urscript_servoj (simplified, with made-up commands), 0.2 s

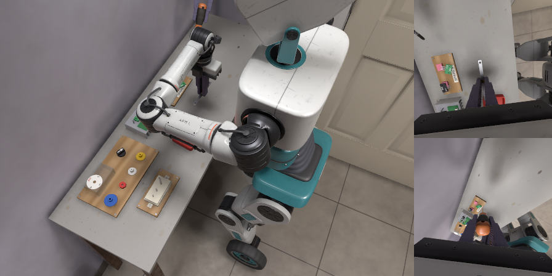R joints 88 63 -78 83 120 -91 87, 481 -291 1009, -4 54 -84, -91 -37 -19, 33. L joints 74 -1 -82 94 -106 99 2, 358 -79 869, 1 1 -100, -100 0 -1, 10. Torso joints 348. Base. Camera -59 656 1887, 25 -47 -85, -88 -47 -1
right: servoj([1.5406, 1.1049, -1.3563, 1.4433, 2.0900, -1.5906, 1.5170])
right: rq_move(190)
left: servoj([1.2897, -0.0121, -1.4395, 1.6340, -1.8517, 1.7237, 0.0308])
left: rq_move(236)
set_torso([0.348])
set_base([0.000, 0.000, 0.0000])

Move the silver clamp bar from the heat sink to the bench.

right: servoj([1.5404, 1.1055, -1.3560, 1.4433, 2.0909, -1.5906, 1.5167])
right: rq_move(254)
left: servoj([1.2873, -0.0157, -1.4404, 1.6344, -1.8524, 1.7216, 0.0345])
left: rq_move(254)
